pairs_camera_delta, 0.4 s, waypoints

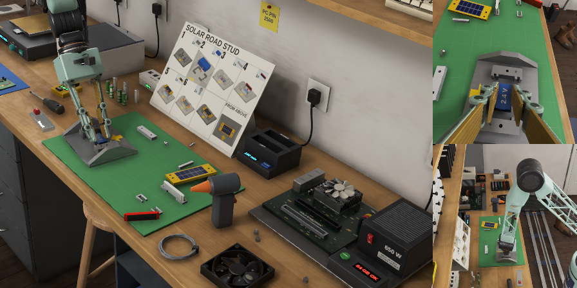R -347 -34 1792, 28 96 5, -82 26 -50, 28. Base. Camera 977, 5 -85 -52

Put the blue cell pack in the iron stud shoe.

position x=-1 y=+8 z=+5 rotation rx=+0.1 ry=+0.0 rz=+0.0 grip=-28
